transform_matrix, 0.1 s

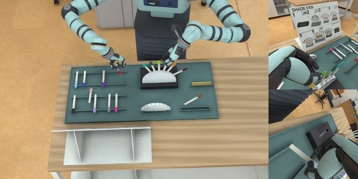R 481 -176 96, 23 -4 -97, -33 94 -12, 1, tips 14 28 91, 15 47 92, 6 37 57. L 498 66 234, -19 -64 -74, -98 4 21, 6, tips 14 -30 104, 18 -49 102, 4 -47 101. Base. Camera 1625 192 1605, -56 -14 -82, -17 98 -6
right matrix: -0.913 -0.334 0.233 0.481 -0.351 0.935 -0.037 -0.176 -0.206 -0.115 -0.972 0.096; gripper: 0.001; thumb: 0.014 0.028 0.091; index: 0.015 0.047 0.092; middle: 0.006 0.037 0.057
left matrix: 0.103 -0.976 -0.190 0.498 -0.765 0.045 -0.642 0.066 0.635 0.211 -0.743 0.234; gripper: 0.006; thumb: 0.014 -0.030 0.104; index: 0.018 -0.049 0.102; middle: 0.004 -0.047 0.101
base: 0.000 0.000 0.000

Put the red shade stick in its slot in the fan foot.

right matrix: -0.817 -0.427 0.388 0.470 -0.477 0.878 -0.037 -0.124 -0.325 -0.215 -0.921 0.125; thumb: 0.015 0.032 0.089; index: 0.016 0.043 0.090
left matrix: 0.156 -0.947 -0.281 0.496 -0.865 0.006 -0.501 0.069 0.476 0.321 -0.818 0.269; gripper: 0.014; thumb: 0.013 -0.026 0.104; index: 0.020 -0.053 0.104; middle: 0.005 -0.052 0.103
